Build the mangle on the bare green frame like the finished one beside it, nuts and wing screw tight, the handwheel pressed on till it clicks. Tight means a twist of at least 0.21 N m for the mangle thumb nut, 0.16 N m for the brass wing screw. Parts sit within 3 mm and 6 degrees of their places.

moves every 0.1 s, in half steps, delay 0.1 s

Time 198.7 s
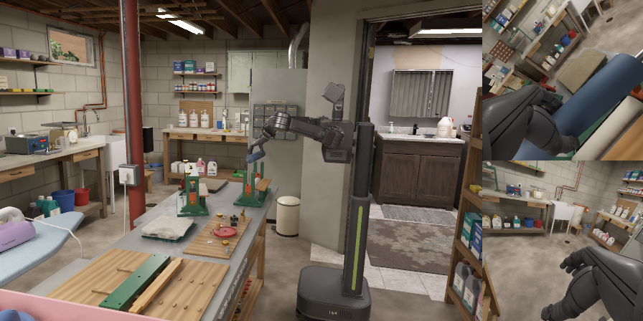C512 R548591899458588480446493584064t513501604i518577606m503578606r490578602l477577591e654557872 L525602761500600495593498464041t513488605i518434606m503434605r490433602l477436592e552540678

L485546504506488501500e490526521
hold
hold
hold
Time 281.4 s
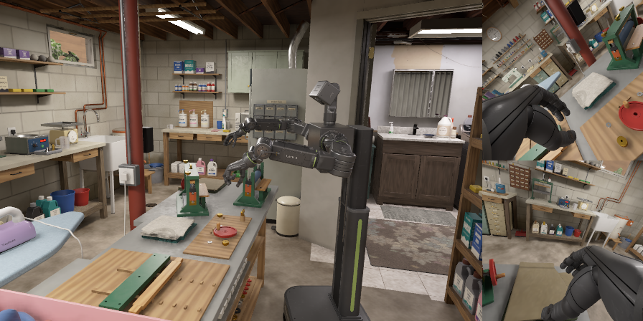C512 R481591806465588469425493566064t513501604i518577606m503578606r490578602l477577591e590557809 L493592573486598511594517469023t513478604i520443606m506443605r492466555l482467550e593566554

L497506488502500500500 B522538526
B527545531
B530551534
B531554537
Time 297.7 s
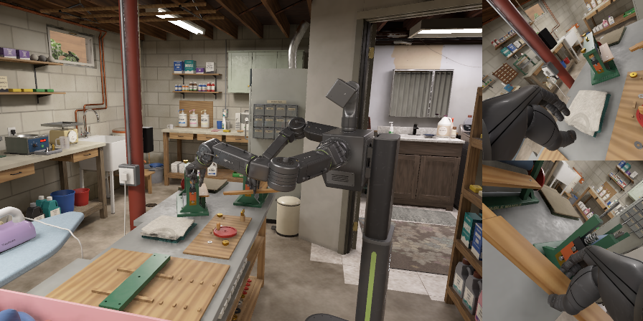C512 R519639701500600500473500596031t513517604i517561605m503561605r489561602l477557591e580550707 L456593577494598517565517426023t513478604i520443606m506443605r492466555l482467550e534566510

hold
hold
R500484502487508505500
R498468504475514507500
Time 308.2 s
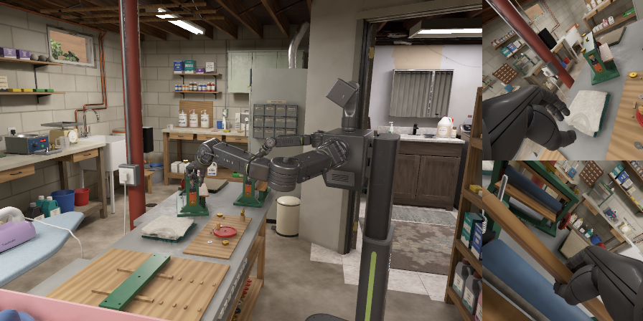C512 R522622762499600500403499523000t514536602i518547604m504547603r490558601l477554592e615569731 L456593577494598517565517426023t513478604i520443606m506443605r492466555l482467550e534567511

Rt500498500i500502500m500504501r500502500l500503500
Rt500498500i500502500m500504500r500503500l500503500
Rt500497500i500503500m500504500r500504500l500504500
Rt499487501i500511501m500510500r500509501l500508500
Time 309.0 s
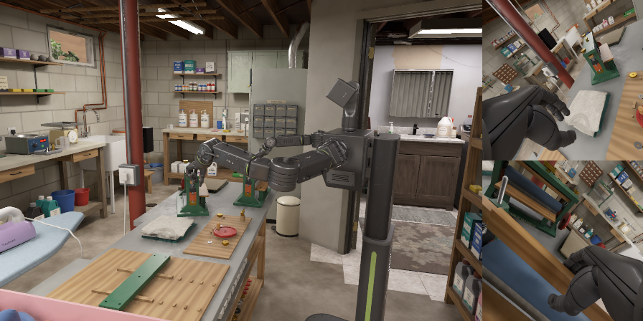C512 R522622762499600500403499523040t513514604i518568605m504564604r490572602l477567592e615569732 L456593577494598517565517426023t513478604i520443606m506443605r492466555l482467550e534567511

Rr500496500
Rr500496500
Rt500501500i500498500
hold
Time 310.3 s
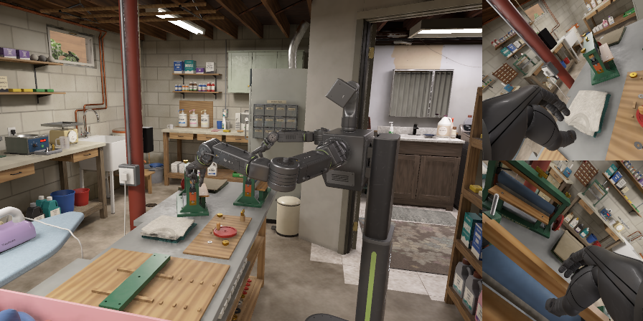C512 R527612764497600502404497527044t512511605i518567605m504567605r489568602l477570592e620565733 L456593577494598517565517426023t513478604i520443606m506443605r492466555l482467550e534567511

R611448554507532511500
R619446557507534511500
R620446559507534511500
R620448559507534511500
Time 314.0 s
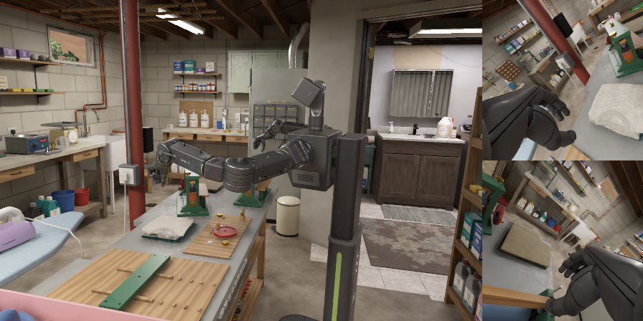C512 R530593783487598515425480563044t512511605i518567605m504567605r489568602l477570592e621561730 L419593573494598517566517426023t513478604i520443606m506443605r492466555l482467550e497567507

Lt499517502i499482502m499487502r500500517l501502508
Lt500526500i498475500m498476501r498482540l500496528
Lt500526497i498477497m498473499r497456544l496471539
Lt500517497i498486497m499480498r497445527l492447527
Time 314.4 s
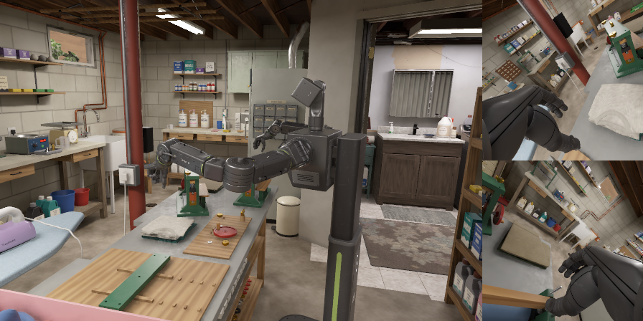C512 R530593783487598515425480563044t512511605i518567605m504567605r489568602l477570592e622561730 L419593573494598517566517426053t512493606i519425608m505430607r491466575l483470561e497567507

Lt500509498r500464508l493453509
Li500497499r501484498l498472495
Lr501493499l501489495
Lt500499500i500502501m500501500r500497499l501498499
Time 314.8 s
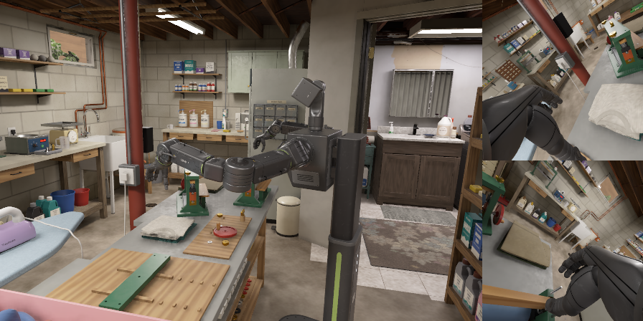C512 R530593783487598515425480563044t512511605i518567605m504567605r489568602l477570592e621561730 L419593573494598517566517426081t512511603i517411604m504411605r489415603l475417588e497567507

L502512484500496500500i500504501r500501500
L500530462498490498500t500492502i500506502m500505500
L499554436496484498500t500497501i500502500m500503500
L497572415494478495500
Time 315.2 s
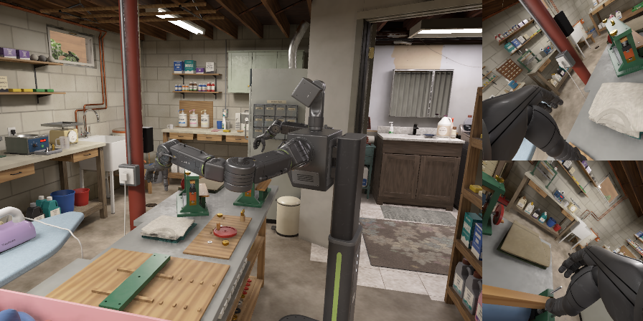C512 R530593783487598515425480563044t512511605i518567605m504567605r489568602l477570592e621561730 L419595571494598517567517428081t513508604i518415605m504412605r490413602l476415587e498566506

L495586401492472495500
L492594392492470495500
L492598390490470495500i500499500
L492598388490470495500
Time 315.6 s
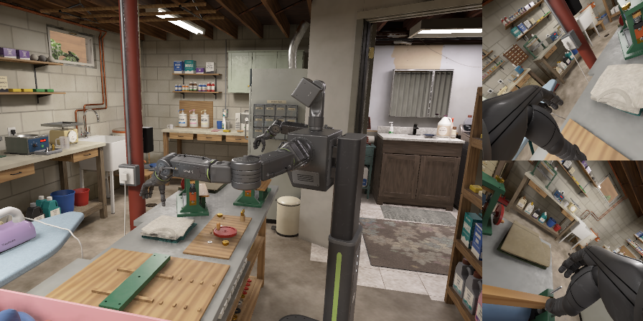C512 R530593783487598515425480563044t512511605i518567605m504567605r489568602l477570592e621561730 L418608557495599513577512437080t513507604i518415605m504414605r490414602l476415587e504564502

L492598388490468495500
L492600386490468495500
L492600386490468495500
L492598386490470495500
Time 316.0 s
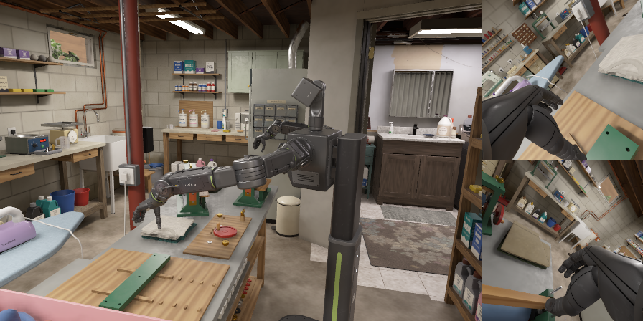C512 R530593783487598515425480563044t512511605i518567605m504567605r489568602l477570592e621561730 L416624539496600508587507451080t513507604i518414605m504414605r490414602l476415587e506564500

L492596392492470495500
L493590399492472495500
L493578413492476495500
L496562429492480497500
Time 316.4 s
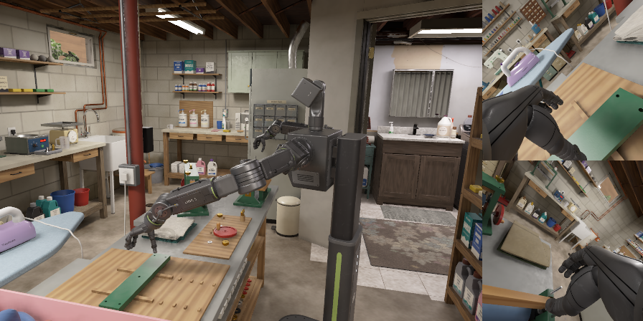C512 R530593782487598515425480563044t512511605i518567605m504567605r489568602l477570592e621561730 L415640521498600503594503466080t513507604i518414605m504414605r490414602l476415587e504568501

L497544451494486497500
L501524474
hold
hold
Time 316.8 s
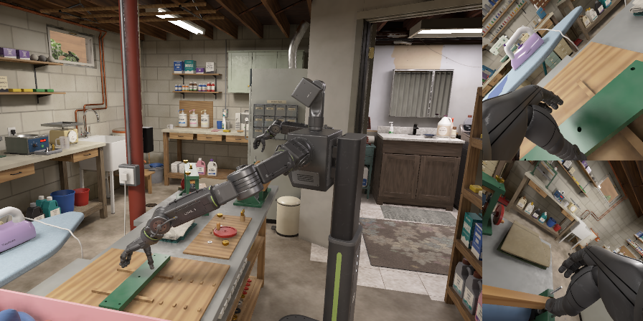C512 R530593782487598515425480563044t512511605i518567605m504567605r489568602l477570592e621561730 L414648512500600500597500475080t513507604i518414605m504414605r490414602l476415587e503572503

hold
L500502500
L500518502
L498536502
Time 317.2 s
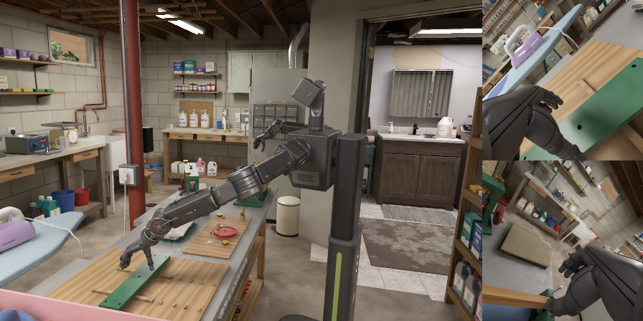C512 R530593783487598515425480563044t512511605i518567605m504567605r489568602l477570592e621561730 L414649511500600500597500475080t513507604i518414605m504414605r490414602l476415587e503572503

L500550504
L500556502
L502550500
L502540500
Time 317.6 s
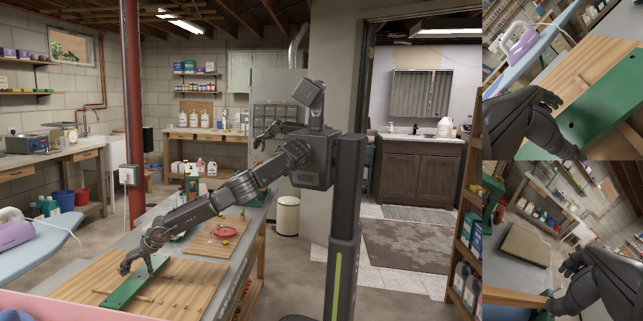C512 R530593783487598515425480563044t512511605i518567605m504567605r489568602l477570592e621561730 L413657512500600500597500475080t513507604i518414605m504414605r490414602l476415587e501577506

L502524500
hold
hold
hold
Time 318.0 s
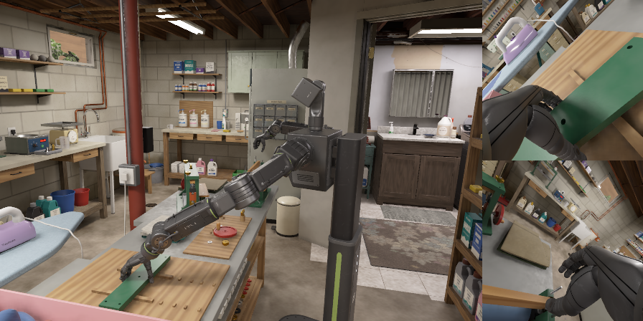C512 R530593782487598515425480563044t512511605i518567605m504567605r489568602l477570592e621561730 L413661512500600500597500475080t513507604i518414605m504414605r490414602l476415587e500581508

hold
Lt500494500i500506500m500505500r500504500l500504502
hold
Lt500495500i500505500m500505500r500504500
Lt500495500i500505500m500505500r500504500l500503501
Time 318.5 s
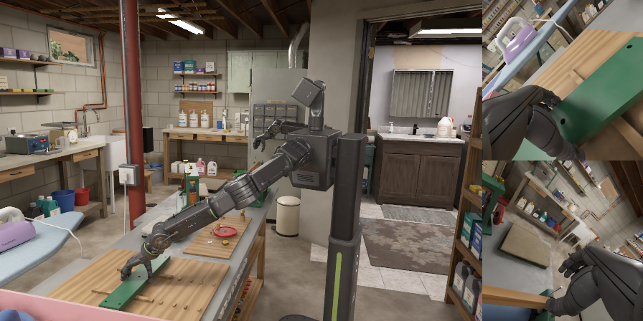C512 R530593783487598515425480563044t512511605i518567605m504567605r489568602l477570592e621561730 L413661512500600500597500475070t513501605i518420605m504418605r490417602l476418589e500581508

Lt500495500i500506500m500505500r500504500
Lt500495500i500501500m500505500r500504500
Lt500492500i500504500m500502500r500507500l500505502
Lt501477499i500511501m500505500
Lt502463495i500520500m500509500r500504500
Lt502459493i500521499m500510499r500505500l501504501
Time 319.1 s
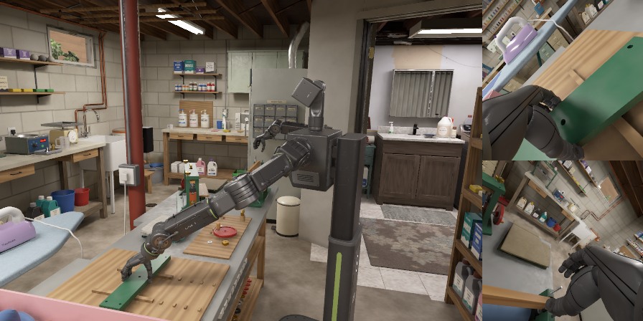C512 R530593782487598515425480563044t512511605i518567605m504567605r489568602l477570592e621561730 L413661512500600500597500475064t513499604i518423605m504422605r490423602l476423591e500581508

L502494500t502459492i499522498m500511499
L502484500
L502470498
L500450498m500511499l500503501
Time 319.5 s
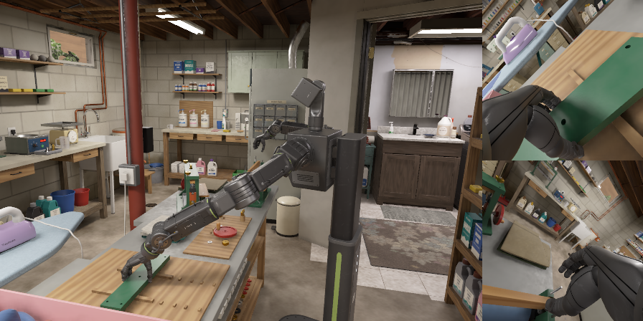C512 R530593782487598515425480563044t512511605i518567605m504567605r489568602l477570592e621561730 L413661512501600500597499475062t514498605i517423605m504423605r489423602l477425591e500581508

L502438500
L502428500
L504438500
L504458500
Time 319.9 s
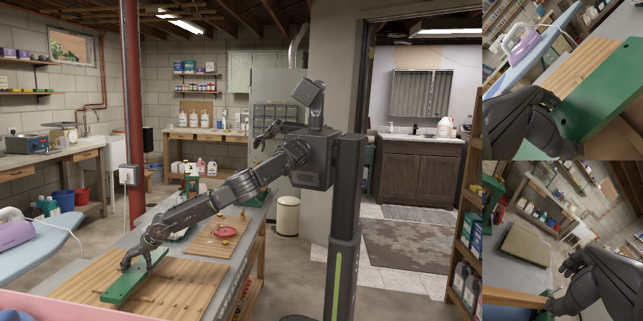C512 R530593782487598515425480563044t512511605i518567605m504567605r489568602l477570592e622561730 L413653512500600500597500475062t514497605i517423605m503423605r489423602l476425592e502576505

Lt499460492r501505500
hold
L502492500
hold
hold
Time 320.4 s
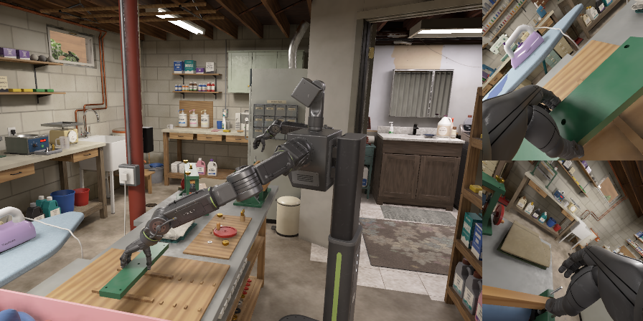C512 R530593782487598515425480563044t512511605i518567605m504567605r489568602l477570592e621561730 L413649512500600500597500475062t514497605i517423605m503423605r490423602l476425592e503573504

hold
hold
L504492502t498460491i501523498l501502500
hold
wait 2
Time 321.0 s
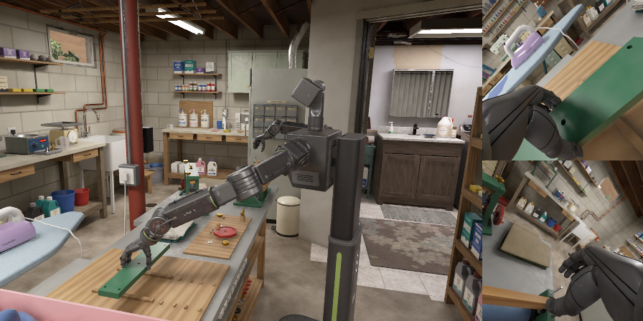C512 R530593782487598515425480563044t512511605i518567605m504567605r489568602l477570592e622561730 L413649512500600500597500475062t511498604i518424605m504423605r490423602l477424591e503573504

Lt501459492i499522499l500504501
L502494500
L502490500
L502472500t503460492
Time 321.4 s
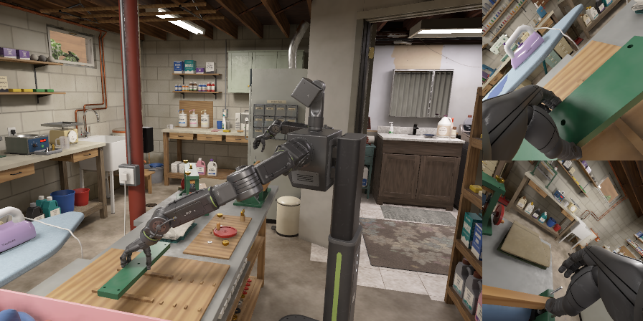C512 R530593782487598515425480563044t512511605i518567605m504567605r489568602l477570592e622561730 L413649512500600500597500475062t511497604i517423605m504423605r490422602l476425591e503573504

L504450500
L504438500
L504438500
L504456500
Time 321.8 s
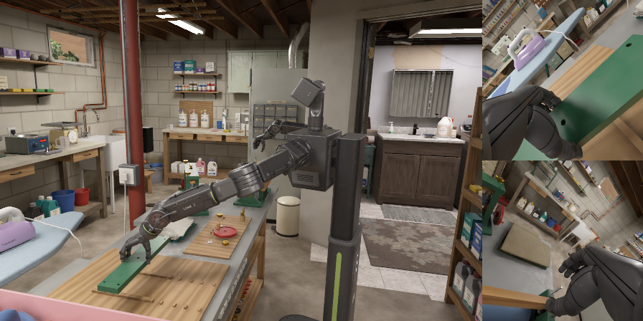C512 R530593782487598515425480563044t512511605i518567605m504567605r489568602l477570592e622561730 L413642512500600500597500475062t511497604i517423605m503423605r490422602l477426591e504570502

hold
hold
hold
Lt503459492r500506500l499501500
hold
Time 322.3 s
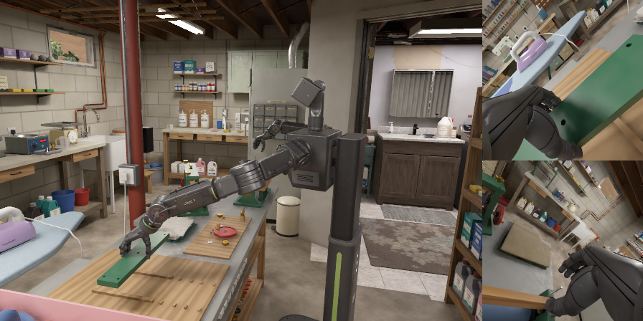C512 R530593782487598515425480563044t512511605i518567605m504567605r489568602l477570592e621561730 L413639512500600500597500475062t511497604i517423605m503423605r490422602l477426591e505567501

B500498500
B501492500
L504492502i500523498l500499500 B502483500
B503473500
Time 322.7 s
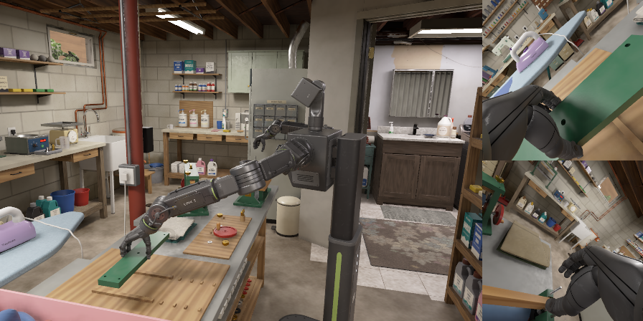C512 R530592783487598515425480563044t512511605i518567605m504567605r489568602l477570592e622561731 L414639512500600500597500475062t512497605i517423605m503422605r490422602l476426591e505567503

B504465500
Ll500502501 B505457500
B505451500
B506445500
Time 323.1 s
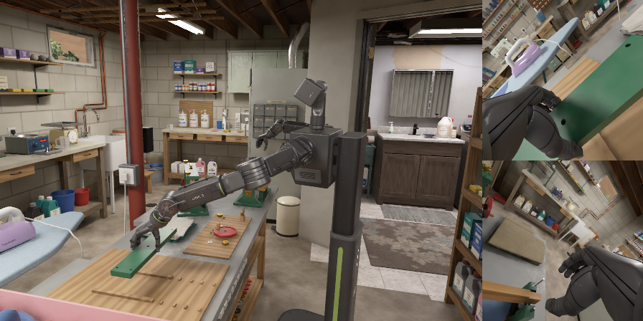C512 R536593797487598515425480563044t512511605i518567605m504567605r489568602l477570592e628561744 L419639527500600500597500475062t512497605i517423605m503422605r490422602l476425591e511567516

Lt503460491l499500500 B506440499
B507436499
B507433500
B508431500
